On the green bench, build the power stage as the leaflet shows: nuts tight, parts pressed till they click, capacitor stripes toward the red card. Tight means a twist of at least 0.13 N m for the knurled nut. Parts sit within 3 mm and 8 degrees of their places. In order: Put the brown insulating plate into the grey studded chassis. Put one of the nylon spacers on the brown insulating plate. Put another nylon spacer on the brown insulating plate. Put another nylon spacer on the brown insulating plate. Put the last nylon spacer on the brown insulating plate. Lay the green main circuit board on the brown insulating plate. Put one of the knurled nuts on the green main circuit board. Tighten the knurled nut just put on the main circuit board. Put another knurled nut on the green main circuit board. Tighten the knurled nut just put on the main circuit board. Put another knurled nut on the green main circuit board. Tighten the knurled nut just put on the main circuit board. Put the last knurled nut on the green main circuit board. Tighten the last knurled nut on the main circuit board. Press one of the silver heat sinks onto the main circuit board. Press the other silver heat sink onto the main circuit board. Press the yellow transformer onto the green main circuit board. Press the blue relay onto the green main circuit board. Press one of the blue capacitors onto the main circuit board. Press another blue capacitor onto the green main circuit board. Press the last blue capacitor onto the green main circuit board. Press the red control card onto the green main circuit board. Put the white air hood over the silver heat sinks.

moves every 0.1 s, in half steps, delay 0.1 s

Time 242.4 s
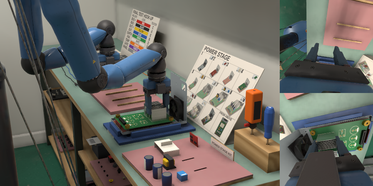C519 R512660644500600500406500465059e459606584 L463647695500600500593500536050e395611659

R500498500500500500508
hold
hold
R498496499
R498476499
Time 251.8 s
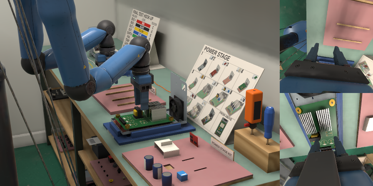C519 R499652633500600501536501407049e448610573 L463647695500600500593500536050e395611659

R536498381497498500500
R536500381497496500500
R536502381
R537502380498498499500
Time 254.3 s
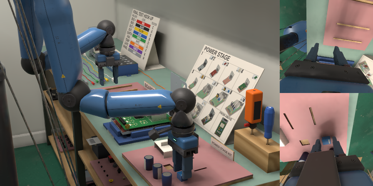C519 R526671543500600500542500409041e448611558 L463647695500600500593500536050e395611659

hold
hold
hold
hold
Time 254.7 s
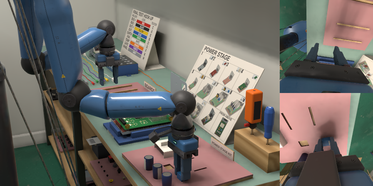C519 R526672543500600500543500410027e448611558 L463647695500600500593500536050e395611659

hold
R500490500
R499478502
R495460514
R490446530
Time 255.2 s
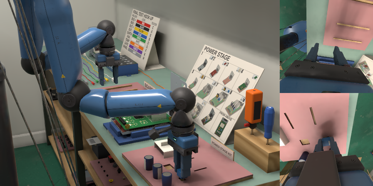C519 R526669543500600500543500410027e448611558 L463647695500600500593500536050e395611659

R481448561500502500500
R472458592
R467472608502502501500
R465488614502504501500
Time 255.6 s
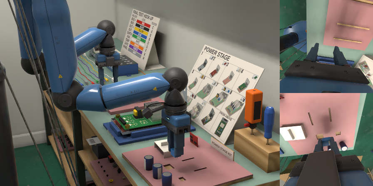C519 R522658559501600499542499409027e443611560 L463647695500600500593500536050e395611659

R467496616502504501500
R465500614
R466500617502502501500
R466500617502504501500
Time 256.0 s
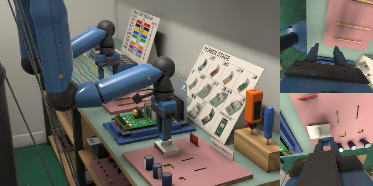C519 R514657584500600499539499408027e439611561 L463647695500600500593500536050e395611659

R466502617
R466502617503504500500
R464500616
R466500617502502501500
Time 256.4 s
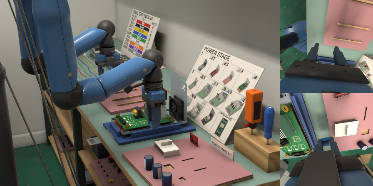C519 R506657613501600499537499407027e443611565 L463647695500600500593500536050e395611659

R468506611502502501500
R469514600502502501500
R477522573
R488526546
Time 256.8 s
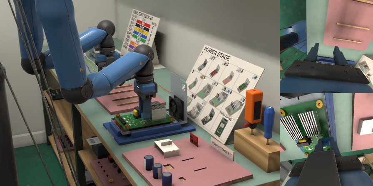C519 R499660634500600499536499407027e448610573 L463647695500600500593500536050e395611659

R494516521
hold
R500500500
hold
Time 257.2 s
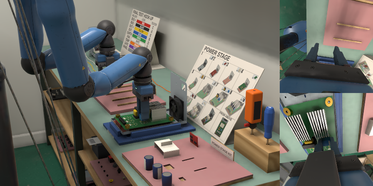C519 R498662637500600500536500407027e449609575 L463647695500600500593500536050e395611659

hold
R502504501
R502508501
R500508500
R500506500
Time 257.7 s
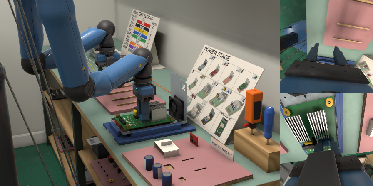C519 R499663637500600500536500407027e449609575 L463647695500600500593500536050e395611659

R500506500
R500506500
R500508500
R500510500
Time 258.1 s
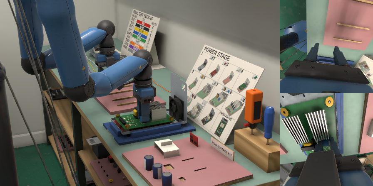C519 R499665637500600500536500407027e449609575 L463647695500600500593500536050e395611659

R500514500
R500518500
R501520498
R500522500
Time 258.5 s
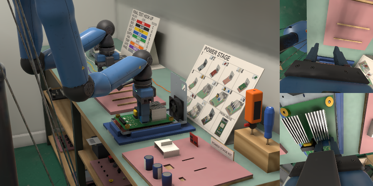C519 R499665637500600500536500407027e449609575 L463647695500600500593500536050e395611659

hold
R500520500
R501512498
R501502498
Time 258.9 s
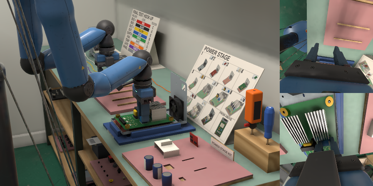C519 R499665637500600500536500407027e449609575 L462647695500600500593500536050e395611659

R500500500
hold
hold
hold
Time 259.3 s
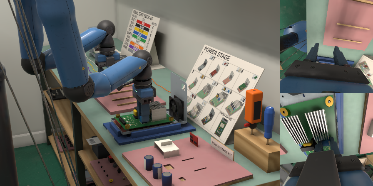C519 R499665637500600500536500407027e449609575 L463647695500600500593500536050e395611659

R502500501500500500510
R502500501500500500507
hold
hold
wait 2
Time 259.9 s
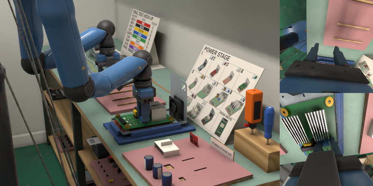C519 R499665637500600500536500407034e449609575 L463647695500600500593500536050e395611659

R498498499
R498484499
R499470494500502500500
R501470473500512500500
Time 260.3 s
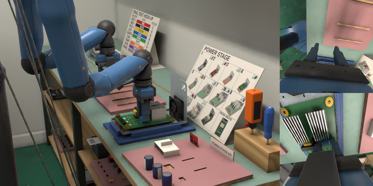C519 R499664637500600500536500407034e449609575 L463647695500600500593500536050e395611659

R503478444500526500500
R504488412500542500500
R504496390500556500509
R503500381500566500500
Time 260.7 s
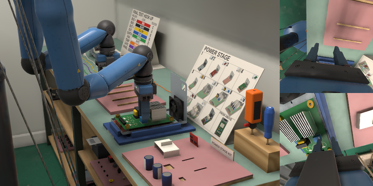C519 R499658622500600500511500401034e442611564 L463647695500600500593500536050e395611659

R504500380500574500500
R506502381499578502500
R507502379497578500500
R505500378498576499500
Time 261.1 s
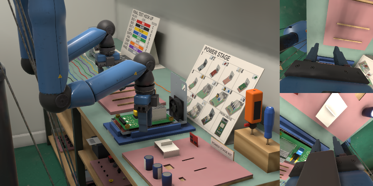C519 R500658599499600501463501407043e433611557 L463647695500600500593500536050e395611659

R505500378498572499500
R505504385497564500500
R505508395497554500500
R504518422498540499500
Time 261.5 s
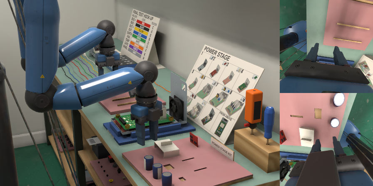C519 R501659572500600501420500440043e423610558 L463647695500600500593500536050e395611659

R504524452498524499500
R503516477497510500500
R500506493497504500500
hold
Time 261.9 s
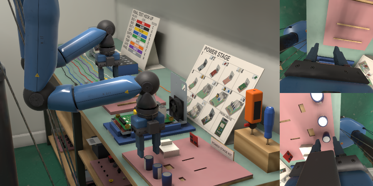C519 R502662560500600501409500458043e422610560 L463647695500600500593500536050e395611659

R500500500
R500500500
R501512498
R501522498
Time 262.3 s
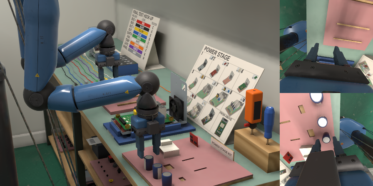C519 R502663560500600500409500459043e422610560 L463647695500600500593500536050e395611659

R500524500
R500522500500500500473
R500512500
hold
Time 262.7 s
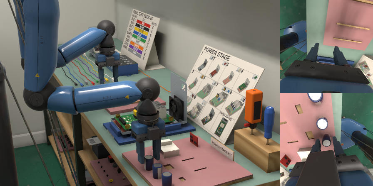C519 R502668560499600500409500459043e422610560 L463647695500600500593500536050e395611659

R500500500
hold
hold
R500498500
R500490500
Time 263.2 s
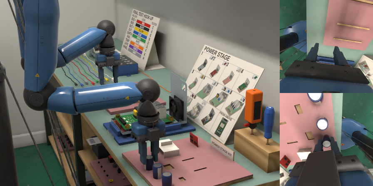C519 R502668560500600500409500459029e422610560 L463647695500600500593500536050e395611659

R499478502
R497462510
R495450526
R487450556
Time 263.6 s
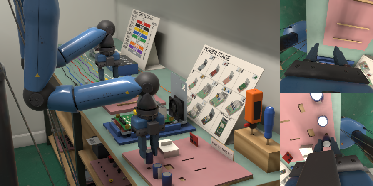C519 R501662562500600500409500459029e422610560 L463647695500600500593500536050e395611659

R481456584500502500500
R477470599
R477484606502502501500
R476494610
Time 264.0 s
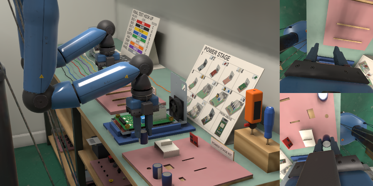C519 R497653584500600499408500460029e424610555 L463647695500600500593500536050e395611659

R476498610503504500500
R476500610
R476500610502502501500
R476500610502504501500
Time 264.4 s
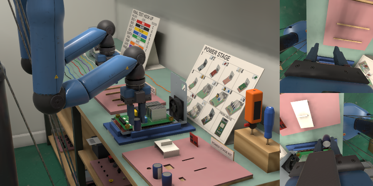C519 R491653608500600499408500462029e433611556 L463647695500600500593500536050e395611659

R478500611
R478500611502502501500
R476502610502502501500
R477508603
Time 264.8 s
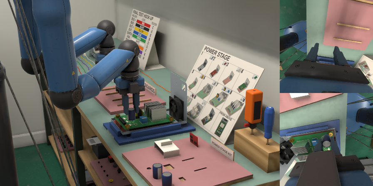C519 R487653629500600499407500463029e440611564 L463647695500600500593500536050e395611659

R481512591502502501500
R487520566
R492524540
R497516518
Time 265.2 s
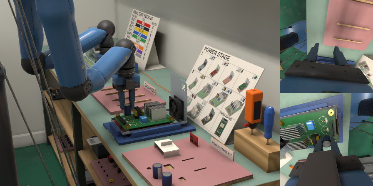C519 R483657647500600499407499464029e446609576 L463647695500600500593500536050e395611659

R499504504
hold
hold
R500504500
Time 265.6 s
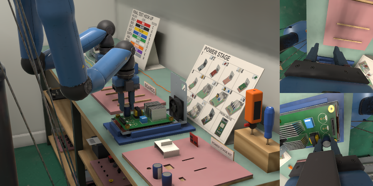C519 R483658648500600500407500464029e446609578 L463647695500600500593500536050e395611659

R500506500
R501506498
R501506498
R500508500
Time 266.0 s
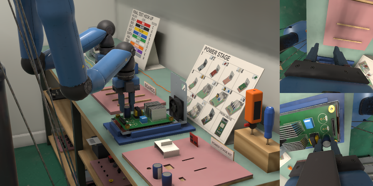C519 R483660648500600500407500464029e446609577 L463647695500600500593500536050e395611659

R500508500
R500508500
R500510500
R500514500
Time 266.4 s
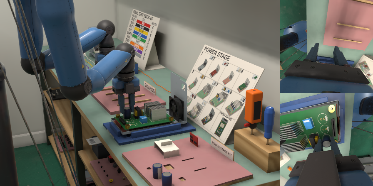C519 R483661648500600500407500464029e446609577 L463647695500600500593500536050e395611659

R500518500
R500520500
R501522498
hold
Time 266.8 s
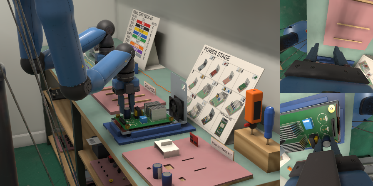C519 R483661648500600500407500464029e446609578 L463647695500600500593500536050e395611659

R501520498
R501512498500500500500
R501502498
hold
